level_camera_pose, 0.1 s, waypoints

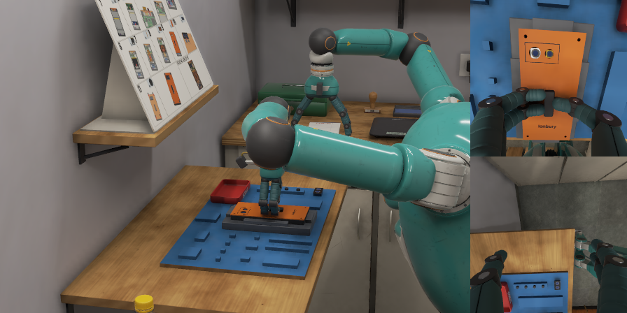R 218 571 2025, 0 100 1, 97 1 -24, 126, tips 0 -75 146, 12 74 147, -12 74 147. L 71 663 1660, -1 100 3, 24 -3 97, 9, tips 0 14 128, 12 -12 130, -12 -12 130. Base. Camera 1602, -1 30 95, 100 2 0
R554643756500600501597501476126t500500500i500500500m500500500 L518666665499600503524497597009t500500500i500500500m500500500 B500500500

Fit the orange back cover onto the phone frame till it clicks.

L518669665499600502524498597000t500483489i500515492m500514492 B499500500
